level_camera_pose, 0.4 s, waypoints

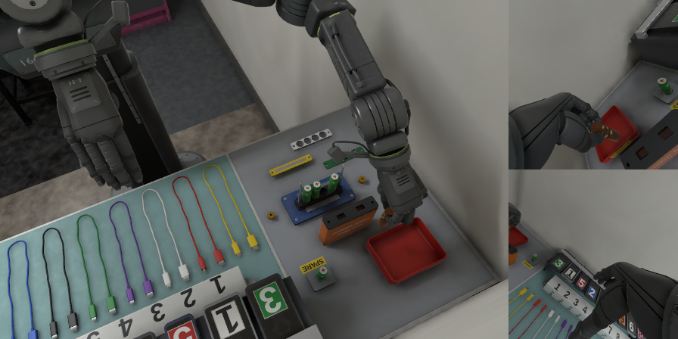R -200 395 280, 0 100 0, 39 0 -92, 81, tips 13 -10 103, 18 89 104, 3 90 105, -11 90 102, -24 88 86. L 210 623 281, 12 99 6, -40 -1 92, 9, tips 12 -28 104, 21 -51 106, 5 -48 105, -9 -36 47, -18 -35 43. Base. Camera 774, -5 85 52, 100 6 0
R450599320500600500539500408081t500500500i500500500m500500500r500500500l500500500 L553656320512599506460499592009t500500500i500500500m500500500r500500500l500500500 B500500500

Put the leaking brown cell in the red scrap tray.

L559668314513599506460499592000t504476490i496516494m500509496r500501500l501501501
